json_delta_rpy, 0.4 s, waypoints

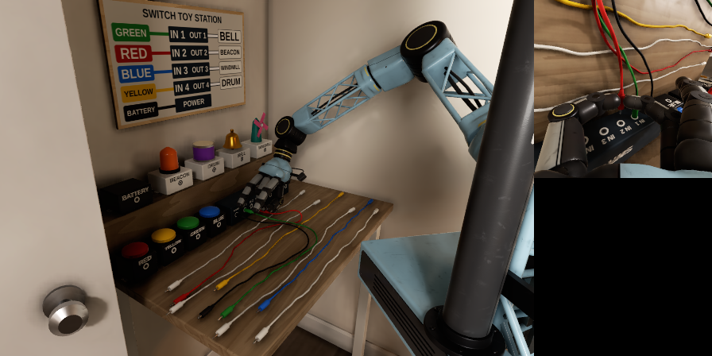R 649 333 34, -38 39 -84, -59 60 54, 3, tips 0 -16 159, 30 95 176, 0 10 160, -30 94 176. Base. Camera -346 504 528, 92 -17 -35, -18 -98 0

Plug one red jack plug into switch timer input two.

{"arm": {"position": {"x": 2.4, "y": 2.5, "z": 1.0}, "grip": 0.00, "thumb": {"thumb_x": 0.0, "thumb_y": 25.0, "thumb_z": -20.1}, "index": {"index_x": 0.0, "index_y": 0.1, "index_z": -0.1}, "middle": {"middle_x": 0.0, "middle_y": -34.9, "middle_z": -28.3}, "ring": {"ring_x": 0.0, "ring_y": 0.1, "ring_z": -0.1}}}
